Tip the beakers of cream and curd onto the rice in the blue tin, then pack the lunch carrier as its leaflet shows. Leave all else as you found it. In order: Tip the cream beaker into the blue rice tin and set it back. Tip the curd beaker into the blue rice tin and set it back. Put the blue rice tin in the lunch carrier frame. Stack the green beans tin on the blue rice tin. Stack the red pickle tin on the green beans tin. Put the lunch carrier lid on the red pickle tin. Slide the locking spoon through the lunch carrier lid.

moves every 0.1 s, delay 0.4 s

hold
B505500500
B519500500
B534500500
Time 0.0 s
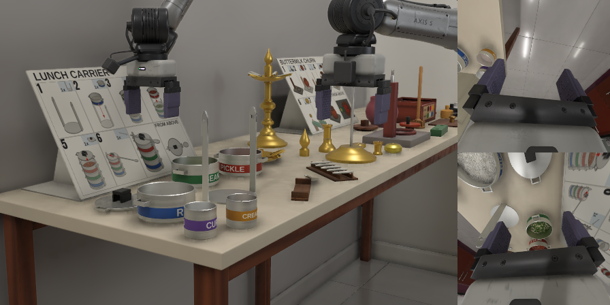C511 R460540563500600500417500556094e452502643 L553536508500600500583500444094e628494541

B544500500
B543500500
B531500501
B513500501
hold
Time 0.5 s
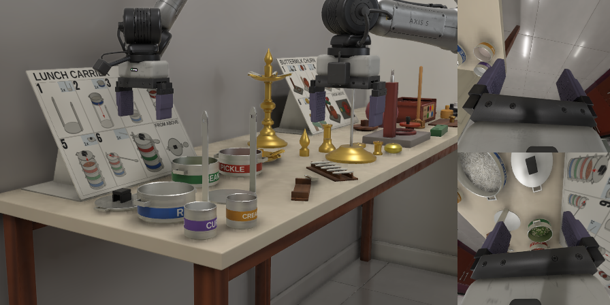C511 R455540555500600500417500556094e448502638 L548536501500600500583500444094e625494535

hold
hold
hold
hold
hold
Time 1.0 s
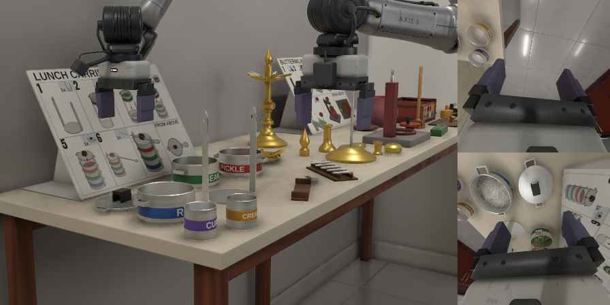C511 R449540546500600500417500556094e440502627 L543536492500600500583500444094e617494524

R497498493 L496504503498499501488
R494495483 L490508506495497502500
R489490469500499500500 L481515511491495503500
R485487458 L474520514487493504500
R482484450500499500500 L470524518484492506500
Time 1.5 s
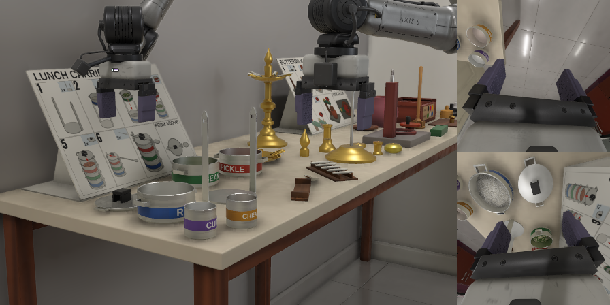C511 R449540546500600500417500556094e441502627 L543536492500600500583500444094e618494525

R481484448500499500500 L468525519483492507500
R482485450 L468526520483492507500
R483486454499498500500 L468526519484492507500
R487489465 L468525520484492508500
R492493477 L469525520484492508500
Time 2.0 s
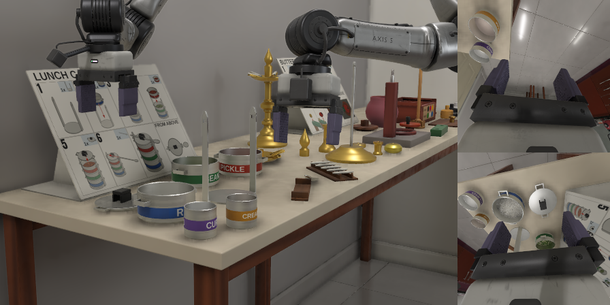C511 R442534527500600501416500555094e441497611 L531546499494597479589496454082e612501532

R496497490500500501500 L471524519484492508500
L473522518486493507500e477511525
L479516513489495506500
L486510508493497504500
L494504504497499502500
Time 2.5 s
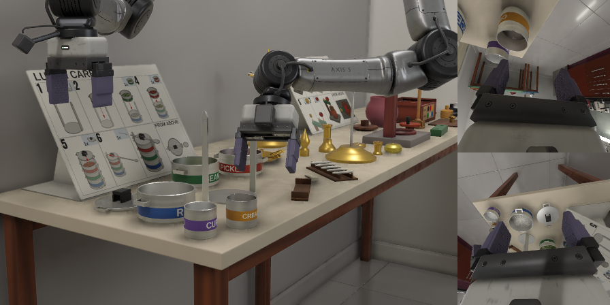C511 R435529508501600500415500553094e442485590 L514559509487586450595497469082e601511547

hold
hold
hold
L500506497
L500512495
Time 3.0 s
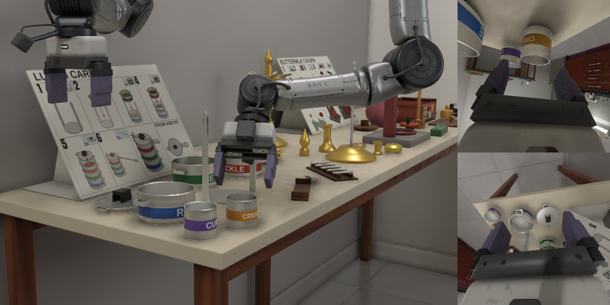C511 R435529508500600500415500553094e443484589 L506565514484577438597500476082e593515556

L499519492
L498524490499500500500
L498524490
L498520492500500500470
L499514495
L500509497
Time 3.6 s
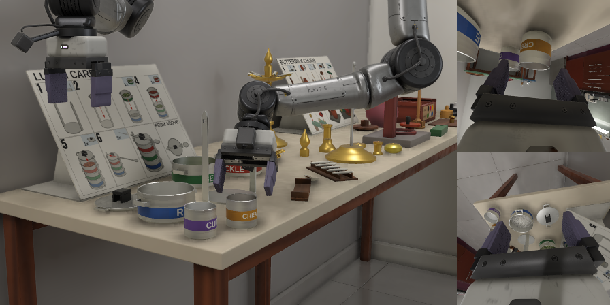C511 R435529508500600500415500553094e443484589 L506569512484577438597500475082e591515556

L500504498
hold
hold
hold
hold
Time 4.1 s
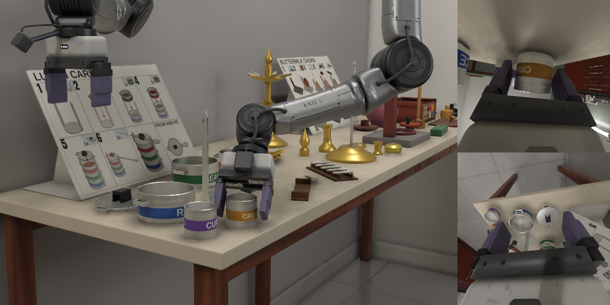C511 R435529508500600500415500553094e443484589 L505579509484577438597500476067e587515555

L500500500500500500496
hold
hold
L500494500
L499487500e505499496
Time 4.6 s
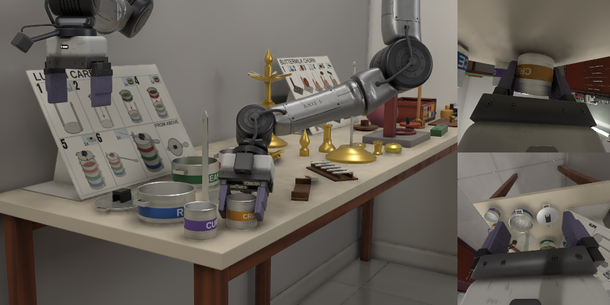C511 R435529508500600500415500553094e443484589 L505579508484577438597500476055e587515555

L494477500501500501500e504498493
L486469499503500502500
L473466498507500505500
L462469497509500507500
L455475496510500507500
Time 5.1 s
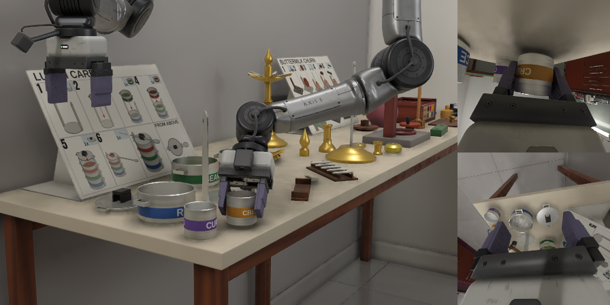C511 R435529508500600500415500553094e443484589 L505577509484577438597500476055e588515555

L452481497511501507500
R500500500 L452489506512501507500
L454496517512500507500e464494502
L463501533512500507500e473498510
L473503543511500506500e484501518
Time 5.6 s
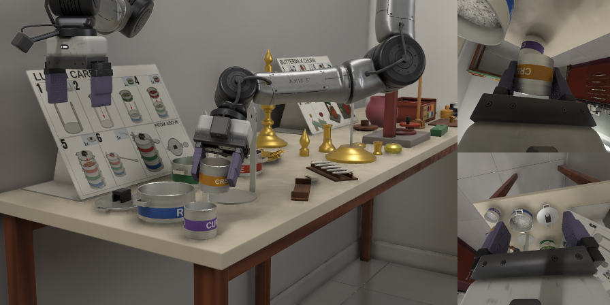C511 R435529508500600500415500553094e443484589 L490561507477582447596511476055e579513551

L480504546510500505500
L482504542509500505500
L486503531507500504500
L491502520505500503500
L495501511503500501500
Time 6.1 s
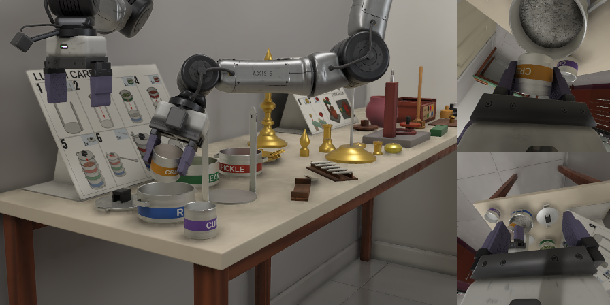C511 R435529508500600500415500553094e443484589 L469559519467588465594527480055e564512554

L497501506
L499500503501500500500
hold
hold
L500500499
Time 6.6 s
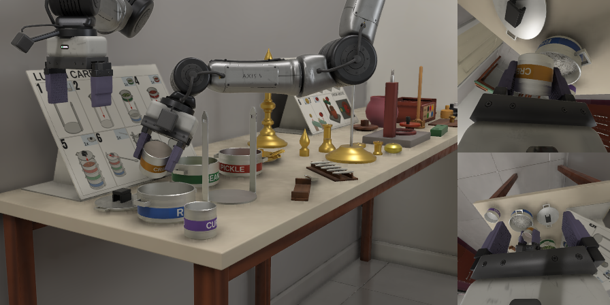C511 R435529508500600500415500553094e443484589 L463561533462589475592535484055e560512562

hold
hold
hold
hold
hold
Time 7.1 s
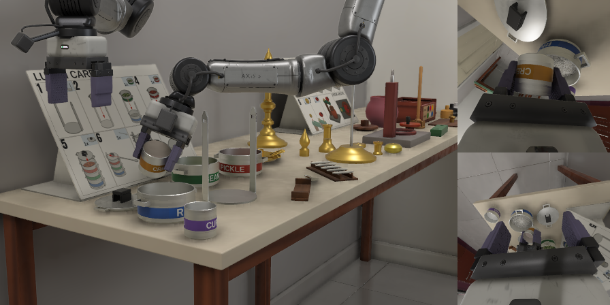C511 R435529508500600500415500553094e443484589 L463561534462589476592535484055e560512562

L500500500502500502500
L500500500504500503500
L500499500508500505500
L499499501512500507500
L499499501514500508500
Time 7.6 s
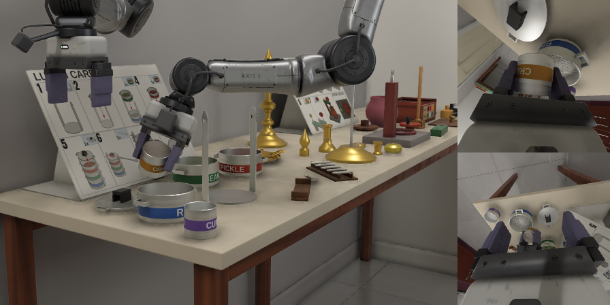C511 R435529508500600500415500553094e443484589 L463561534462589476592535484055e560512562

L499499501514500509500
L499500501514500509500
L500501500514500509500e508501492
L501500500515500509500
L501499499515500509500
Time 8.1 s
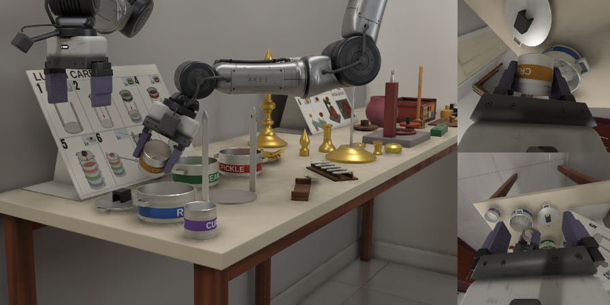C511 R435529508500600500415500553094e443484589 L462561534453588490588546491055e562513561

L500498499514500508500
L500497499514500508500
L501496499515500509500
L501496498515500509500
L501495498514500509500
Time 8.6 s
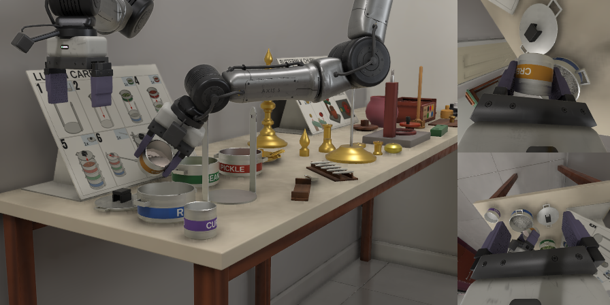C511 R435529508500600500415500553094e443484589 L462561534439579512579561505055e566513558

L501494497514500509500
L502494497514500508500
L502495497515500508500
L501495498515500509500
L501495498515500509500
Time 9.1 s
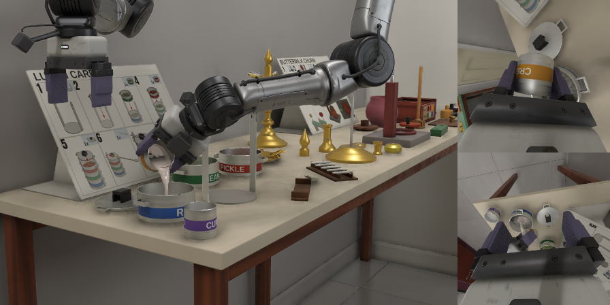C511 R435529508500600500415500553094e443484589 L463558533427561532568569523055e567513555

L502495497514500509500
L503496496514500508500
L503496496514500508500
L502496496514500509500
L501497496514500509500
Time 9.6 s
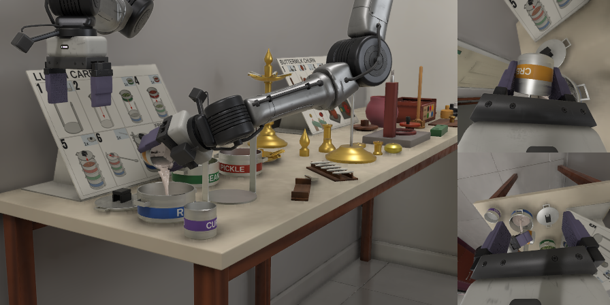C511 R435529508500600500415500553094e443484589 L463556532420540544558571540055e565512555

L502498496513500507500
L502498497510500505500
L501498498506500504500
L500499499503500502500
hold
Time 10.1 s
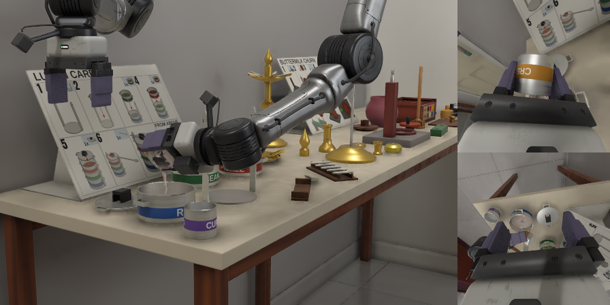C511 R435529508500600500415500553094e443484589 L465554530416515551547566558055e560510553

hold
hold
hold
L500501501498500499500
L500502502495500497500
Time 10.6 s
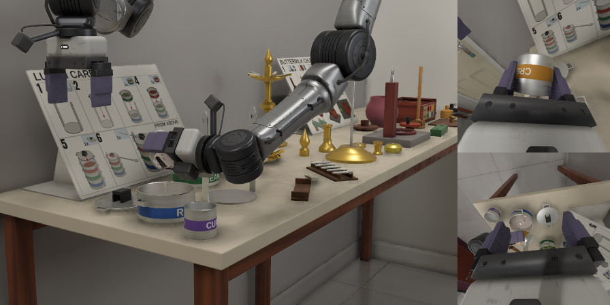C511 R435529508500600500415500553094e443484589 L465553529415504553543562565055e557509551

L499503503491500494500
L498503504487500492500
L497503504485500491500
L497504505484500491500
L497505504484500490500
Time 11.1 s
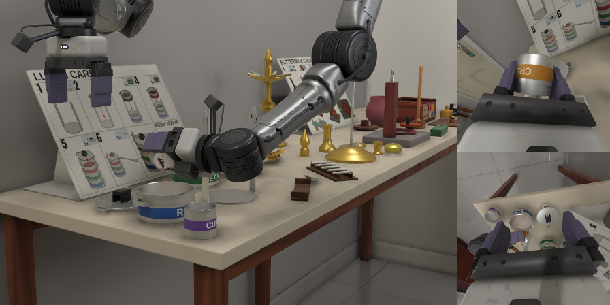C511 R435529508500600500415500553094e443484589 L465553530415508552545564563055e558509552

L498505504484500490500
L498504504483500490500
L498505504483500490500
L498506503484500491500
L498506503484500491500
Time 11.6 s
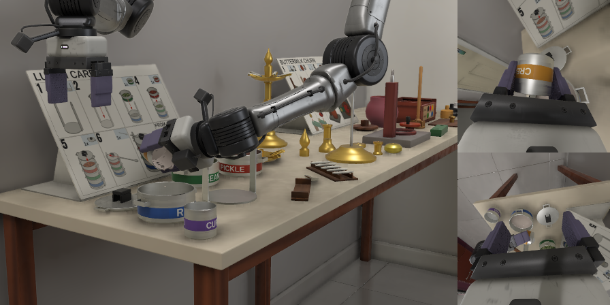C511 R435529508500600500415500553094e443484589 L464556532419535547556570545055e564512555

L499505502483500490500
L499505502483500490500
L499505501484500490500
L499504502484500490500
L499502501483500490500
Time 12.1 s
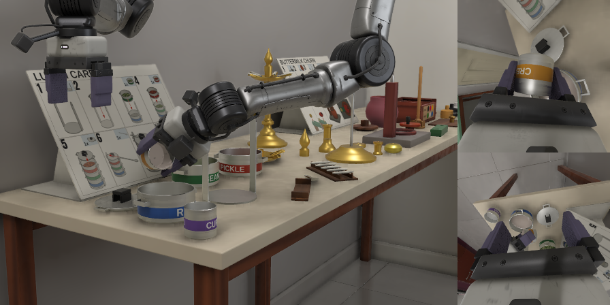C511 R435529508500600500415500553094e443484589 L463558533427560532568569524055e567513555

L500502501483500490500
L500500500483500490500
L500500500484500490500e493498502
L500500500484500490500
L501500497483500490500
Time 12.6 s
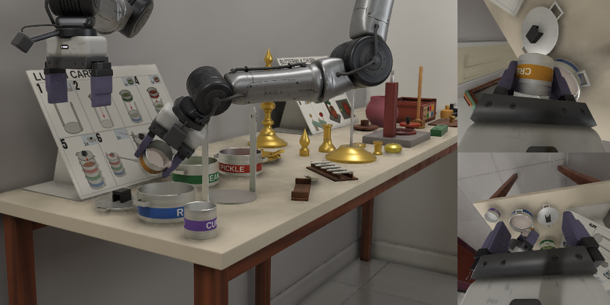C511 R435529508500600500415500553094e443484589 L462561534440579511580560504055e566513557

L503500492483500490500
L507498484484500491500
L515496468486500492500
L522495454487500493500
L526496447488500494500
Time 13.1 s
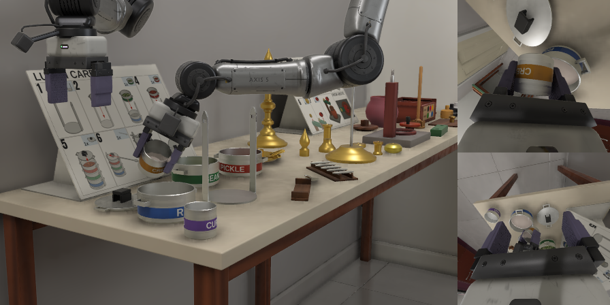C511 R435529508500600500415500553094e443484589 L462561534455588486589544488055e563512559

L529498451488500494500e518497475
L539500466488500493500e528500482
L549503483487500492500e539504493
L553513497488500492500
L550523503488499492500
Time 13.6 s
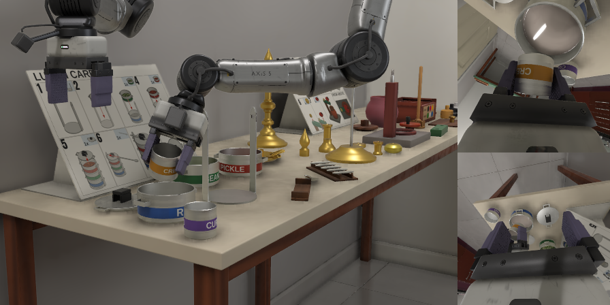C511 R435529508500600500415500553094e443484589 L471559516467587463594527479055e565511552

L543530504489499493500
L535533503491500494500
L523531502495500496500
L511526501497500498500
L502518501
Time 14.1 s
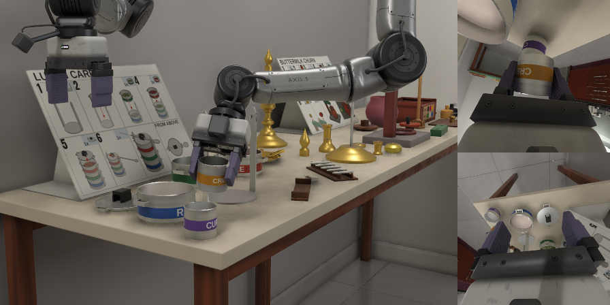C511 R435529508500600500415500553094e443484589 L494564508479581445597509476055e583513549

L500512500500500500522
L500506500
hold
hold
hold
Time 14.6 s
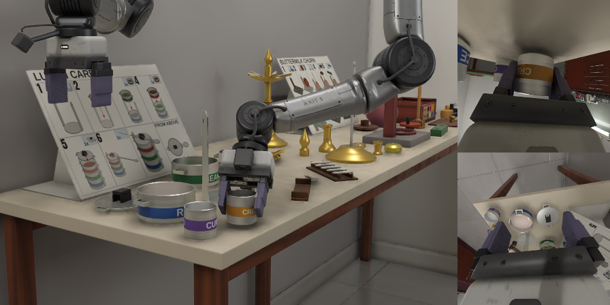C511 R435529508500600500415500553094e443484589 L505578509484576437597500475055e587514554

hold
hold
hold
hold
L501492502e504499496
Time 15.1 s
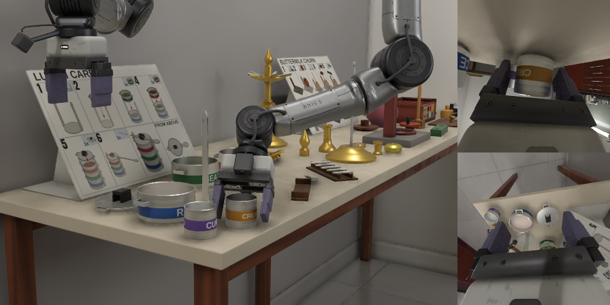C511 R435529508500600500415500553094e443484589 L505579509484576437597500475077e587514554

L501483505500500500505
L500469508500501500500
L497462508500504500500
L485471495500510499500
L473487480500516499500
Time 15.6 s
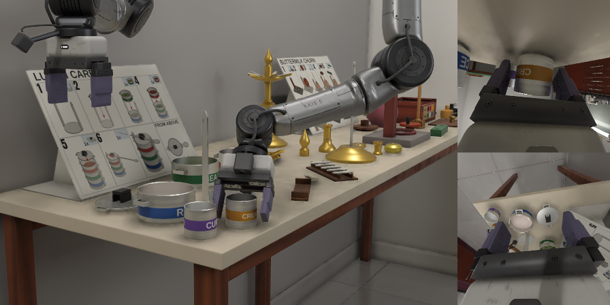C511 R435529508500600500415500553094e443484589 L505578509484576437597500475077e587514554

L467496472500519500500e484490467
L470499474500518500500e485488468
L479500481500513500500
L486499489500509500500
L493500496
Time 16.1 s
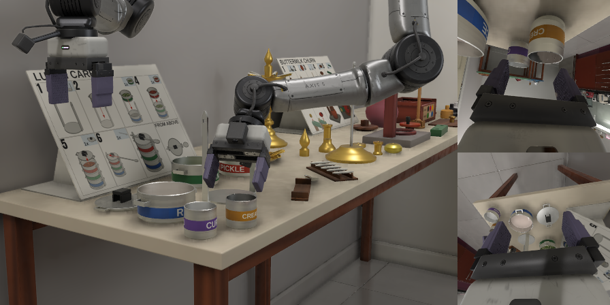C511 R435529508500600500415500553094e443484589 L499565508476577440593500463082e589513549

hold
hold
hold
L499505498
L497511496
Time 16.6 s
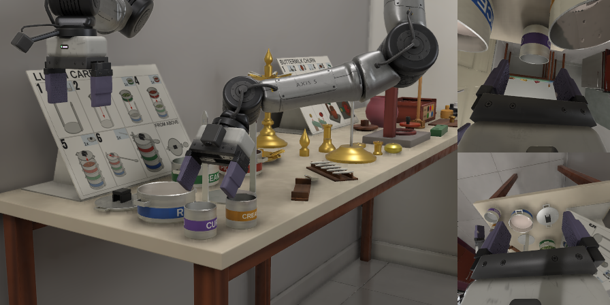C511 R435529508500600500415500553094e443484589 L489565499464577446583499444082e584509538

L495520494
L494525492501500500500
L495525492
L496520494500500501470
L497514496
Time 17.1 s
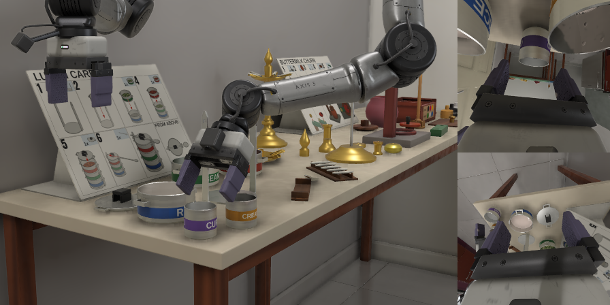C511 R435529508500600500415500553094e443484589 L489567499464576446583499444082e582509539

L498508498500500500500
L499503498
hold
hold
hold
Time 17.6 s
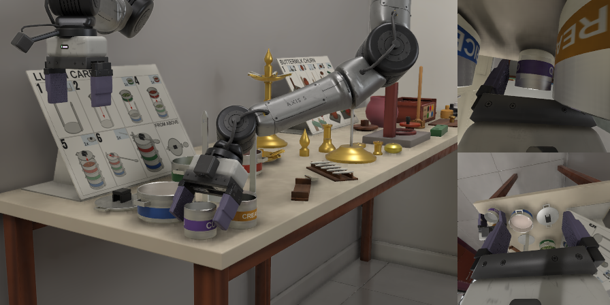C511 R435529508500600500415500553094e443484589 L486578495464576447583500444080e575509540

hold
L500501501500500500495
hold
hold
L500495500
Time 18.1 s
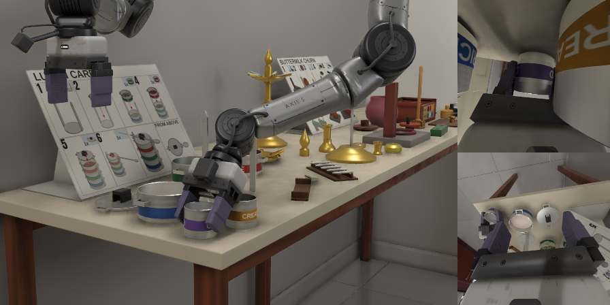C511 R435529508500600500415500553094e443484589 L486579495464577447583500444056e574509540

L500487501
L498475503502498501500e510498493
L496466506504496502500
L491458512507493504500
L487456519510490506500
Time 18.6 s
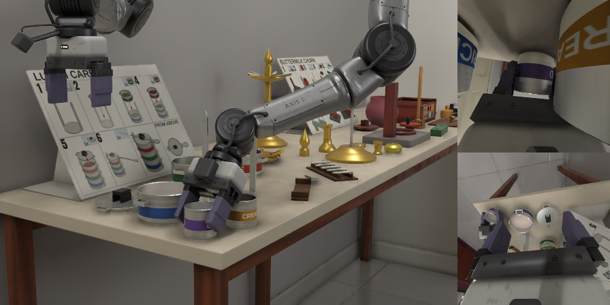C511 R435529508500600500415500553094e443484589 L486578495464577447583500444055e574509540

L484458524512488507500
L482464526512488506500
L478476532512488506500e481504516
L474489538512488506500e475505522
L472501542512488505500e472505528
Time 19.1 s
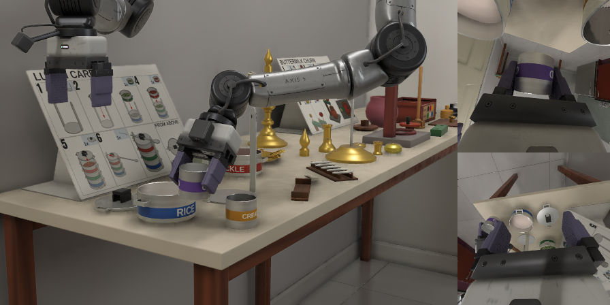C511 R435529508500600500415500553094e443484589 L483560500464580451588510453055e578509539

L473510541511488505500e471504531
L476517536510488504500e474502530
L480522530510489504500e478500526
L486520522508492503500e484499518
L491515515505494502500e489499512
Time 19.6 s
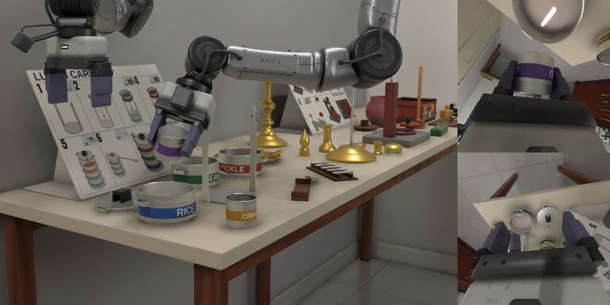C511 R435529508500600500415500553094e443484589 L471550517465586462593527477055e568511549

L495509508503497501500
L497504504
hold
hold
L500500499500499500500
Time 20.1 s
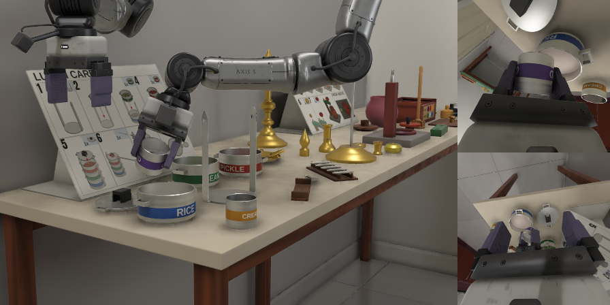C511 R435529508500600500415500553094e443484589 L462559532466589469594535498055e557511561

hold
hold
hold
hold
hold
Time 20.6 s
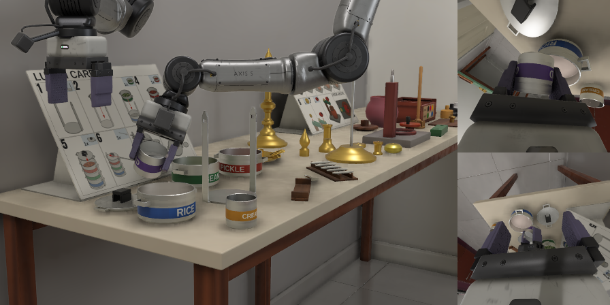C511 R435529508500600500415500553094e443484589 L461561533466589470594535500055e556511562

hold
hold
L500500500502500502500
L500499500504500504500
L500499500507500507500
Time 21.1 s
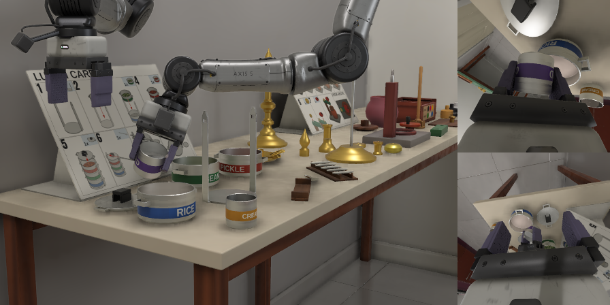C511 R435529508500600500415500553094e443484589 L461561532467589470594535500055e556511562

L499499501510500509500
L499500501512500510500
L499499501513500511500
L500500500513500511500
L500500500513500511500
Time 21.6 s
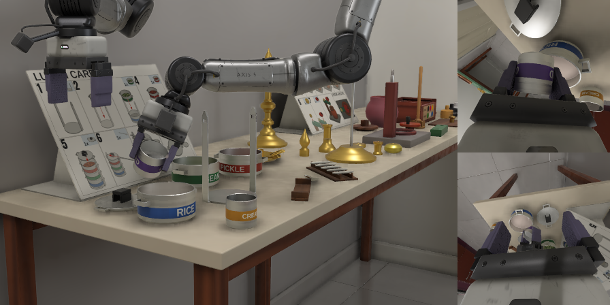C511 R435529508500600500415500553094e443484589 L461560532462589474592540502055e558512562

L500500500513500511500
L501500500513500511500
L502498499512501511500
L501497499512501511500
L501496498513500511500
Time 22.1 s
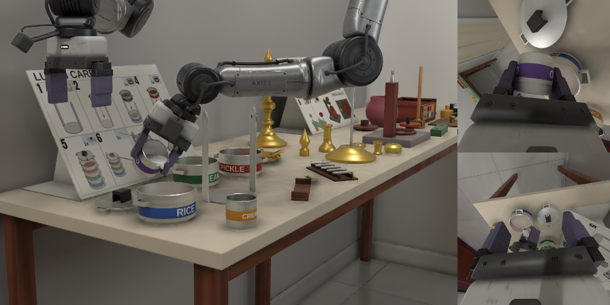C511 R435529508500600500415500553094e443484589 L461560533445583494582555513055e563513561

L501496499513500511500e509500492
L502495499513500511500
L502495498513500511500
L501495498513500511500
L502495498513500511500
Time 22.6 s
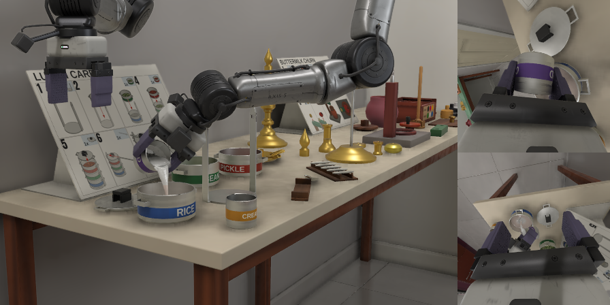C511 R435529508500600500415500553094e443484589 L461559532430570512570566527055e568513558

L502495497513500511500
L503496497513500511500
L502495497513500512500
L502495497513500512500
L503496497513500511500
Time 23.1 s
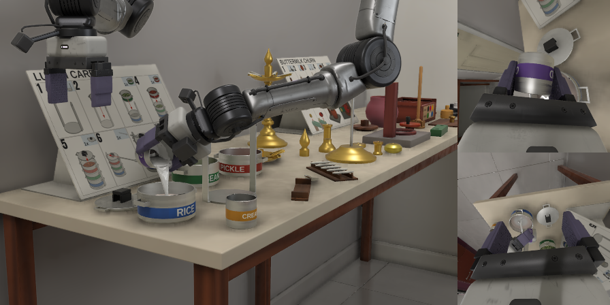C511 R435529508500600500415500553094e443484589 L462557531418550526556570543055e570513555

L503496496512500511500
L503496496512500510500
L503497497512500509500
L502498497509500507500
L501498498505500505500
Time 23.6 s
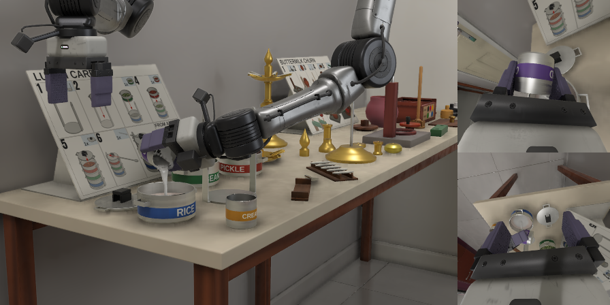C511 R435529508500600500415500553094e443484589 L463555530410525535542569559055e568513557

L500499499502500503500
L501500500501500501500
hold
hold
hold
